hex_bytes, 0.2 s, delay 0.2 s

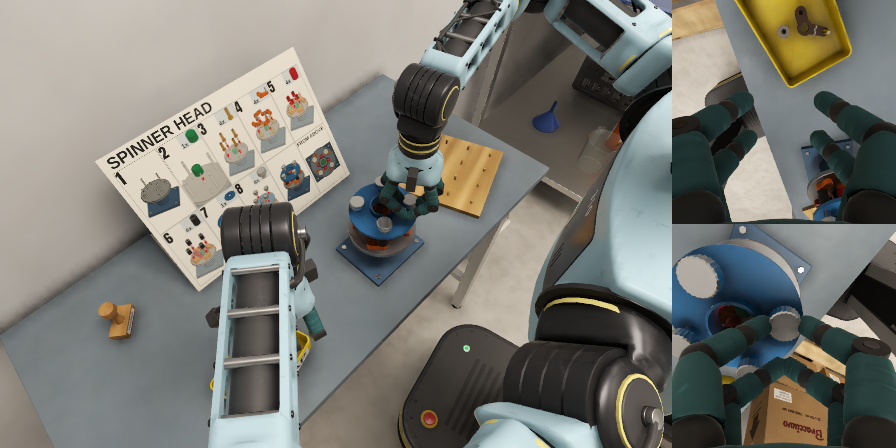R 96 577 426, -2 100 -8, 97 0 -24, 17, tips 19 -16 129, 19 17 131, -19 4 126, -19 -4 126. L -91 565 223, 0 100 0, -50 0 86, 46, tips 19 31 131, 19 -31 131, -19 -32 131, -19 31 131. Base. Camera 739, -4 82 56, 100 5 0

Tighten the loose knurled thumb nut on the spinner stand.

81979680088C7F9DAEFBB800800800800800800800800800800800800800800800800800800974800800800800800800800800800800800800800800800
